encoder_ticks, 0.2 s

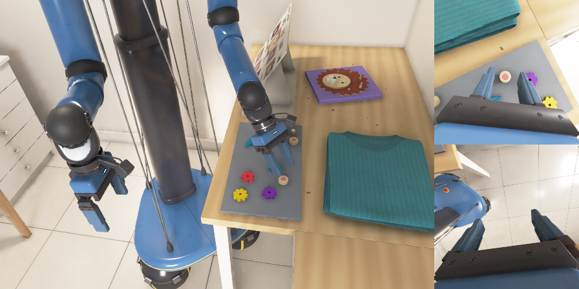R joints 16 -1 110 4 -104 115, 430 -302 203, 9 4 -100, 76 -64 5, 94. L joints -17 -13 92 -20 -52 -141, 441 166 70, 51 12 -85, 22 -97 0, 46. Torso joints 817. Base. Camera 977 -297 794, -67 33 -67, 50 86 -8
2229,2036,3300,2089,860,3357,94,1851,1899,3091,1820,1455,441,46,817,0,0,2048

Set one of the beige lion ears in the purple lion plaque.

2229,2036,3299,2089,860,3357,94,1852,1901,3087,1822,1458,441,46,817,0,0,2048
